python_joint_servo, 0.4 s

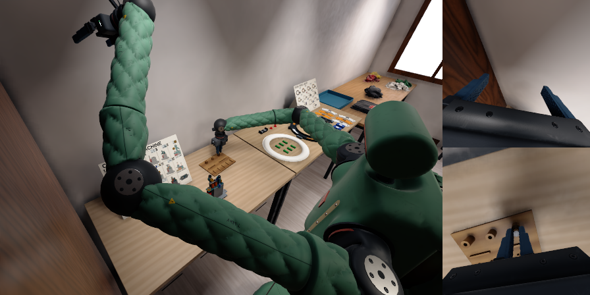R joints 73 62 -86 95 -99 80 -127, 787 -472 47, 0 0 -100, -34 -94 0, 13. L joints 109 19 -67 71 42 -90 37, 1007 77 787, 87 18 -47, 7 -97 -24, 110. Torso joints 748. Base. Camera 297 570 950, 33 -73 -60, -89 -46 6
right.servo_j([1.282, 1.085, -1.505, 1.650, -1.730, 1.389, -2.222])
right.gripper.move(0.013)
left.servo_j([1.894, 0.325, -1.163, 1.242, 0.737, -1.565, 0.647])
left.gripper.move(0.110)
torso.move(0.748)
base.move(0.000, 0.000, 0.000)

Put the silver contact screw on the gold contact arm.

right.servo_j([1.304, 1.092, -1.490, 1.666, -1.715, 1.424, -2.219])
right.gripper.move(0.010)
left.servo_j([1.894, 0.326, -1.163, 1.242, 0.737, -1.566, 0.648])
